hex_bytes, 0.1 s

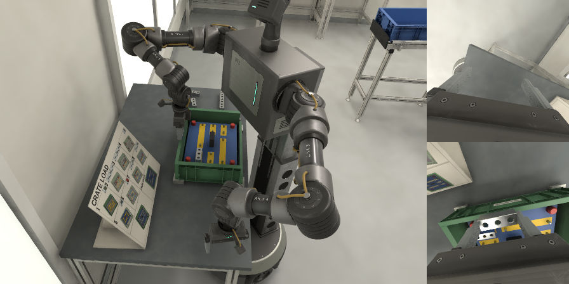R -103 935 1059, -1 100 0, 3 0 100, 75. L 87 984 528, 0 100 0, -99 0 -16, 110. Base. Camera 1096, 3 68 73, 100 -5 0

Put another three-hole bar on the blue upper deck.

6FB775808800800800692800800800800800800000800800800
